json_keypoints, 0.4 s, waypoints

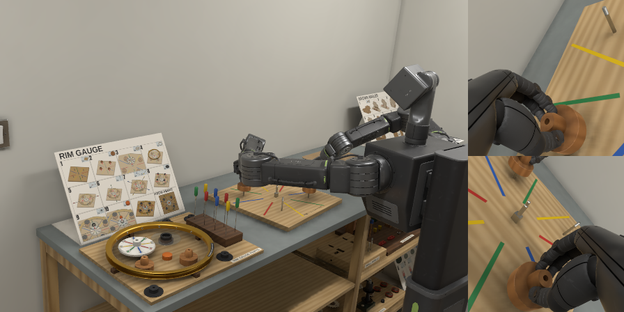R 519 -78 86, -1 2 -100, 92 40 0, 17, tips 12 25 104, 19 54 105, 4 54 105, -9 36 47, -18 35 43. L 658 140 85, 2 2 -100, -93 37 -1, 16, tips 13 -25 104, 20 -54 105, 5 -54 105, -9 -36 47, -18 -35 43. Base. Camera -761 1329 787, 74 -59 -31, -60 -79 7
{"right": {"points": [520.4, -79.8, 205.7, 502.4, -85.1, 85.7, 535.9, -70.5, 85.6], "thumb": [12.3, 24.9, 104.2], "index": [19.1, 54.0, 105.0], "middle": [4.4, 54.2, 104.6], "ring": [-8.7, 35.9, 47.3], "little": [-18.3, 34.7, 43.2]}, "left": {"points": [655.8, 137.6, 205.3, 641.0, 146.4, 85.1, 675.0, 133.1, 85.5], "thumb": [13.4, -24.7, 104.0], "index": [20.3, -53.9, 104.8], "middle": [5.2, -53.5, 104.8], "ring": [-8.8, -36.0, 46.7], "little": [-18.4, -34.8, 43.0]}, "base": [0.0, 0.0, 0.000]}

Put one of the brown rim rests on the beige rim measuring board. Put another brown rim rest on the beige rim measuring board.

{"right": {"points": [519.6, -80.0, 193.0, 508.3, -82.5, 73.1, 528.5, -73.7, 73.0], "thumb": [12.3, 38.9, 100.2], "index": [18.7, 46.3, 103.0], "middle": [4.9, 49.0, 103.1], "ring": [-9.0, 35.3, 46.9], "little": [-18.0, 34.7, 43.3]}, "left": {"points": [655.3, 137.4, 192.4, 647.2, 143.4, 72.3, 667.6, 135.4, 72.5], "thumb": [15.1, -38.8, 99.9], "index": [18.9, -45.4, 102.1], "middle": [5.1, -48.0, 102.8], "ring": [-9.0, -36.2, 46.3], "little": [-18.1, -34.9, 43.2]}, "base": [-0.1, 0.0, 0.000]}
